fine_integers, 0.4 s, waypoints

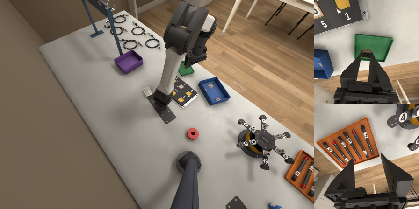R 398 -294 120, 4 2 -100, 4 100 2, 75. L 334 432 49, 1 1 -100, 32 95 1, 24. Camera -125 53 625, 25 38 -89, 84 -55 0
39815,-29428,11976,652,30964,353,7500,33373,43177,4854,5144,30950,125,2396

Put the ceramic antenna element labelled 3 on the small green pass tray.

39814,-29426,11975,651,30965,353,7500,34056,44687,3964,6936,30739,-11,2125
